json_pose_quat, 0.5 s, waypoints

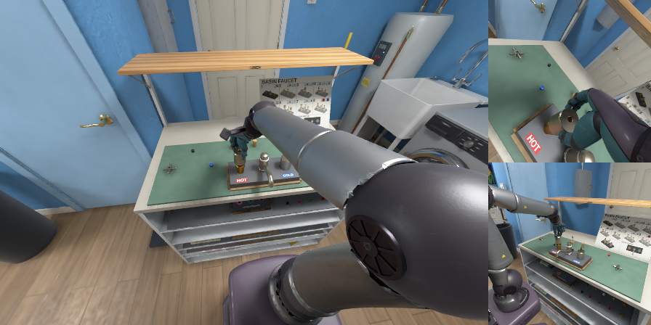R 487 99 155, 0 0 -100, 93 37 0, 42, tips 15 19 124, 24 76 125, 6 76 125, -10 43 56, -22 42 50. Base. Head -7 46. Camera 21 143 580, 69 -9 -72, -13 -99 0
{"arm": {"position": [0.487, 0.099, 0.155], "rotation": [0.000, -0.560, -0.828, 0.000], "gripper": 0.042, "thumb": [0.015, 0.019, 0.124], "index": [0.024, 0.076, 0.125], "middle": [0.006, 0.076, 0.125], "ring": [-0.010, 0.043, 0.056], "little": [-0.022, 0.042, 0.050]}, "base": [0.000, 0.000, 0.000], "head": [-0.130, 0.800]}

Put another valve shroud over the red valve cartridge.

{"arm": {"position": [0.487, 0.099, 0.148], "gripper": 0.026, "thumb": [0.017, 0.043, 0.119], "index": [0.022, 0.064, 0.123], "middle": [0.006, 0.064, 0.122], "ring": [-0.010, 0.042, 0.056], "little": [-0.021, 0.042, 0.050]}}
